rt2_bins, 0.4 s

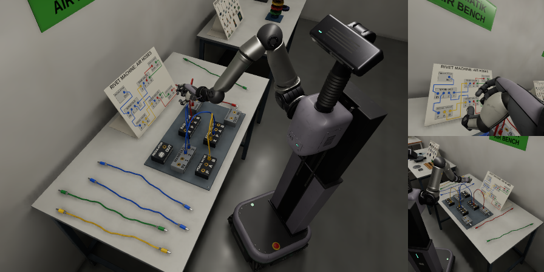R 483 -386 281, 63 -25 -73, -5 -96 29, 15, tips 14 20 90, 14 59 92, 5 37 62, -8 34 55. Base. Camera 771 512 1118, -28 -59 -76, -92 39 4

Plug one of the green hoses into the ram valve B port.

0 128 128 128 128 128 128 207 128 128 128 128 128 128 128 128 128 128 128 128 194 208 113
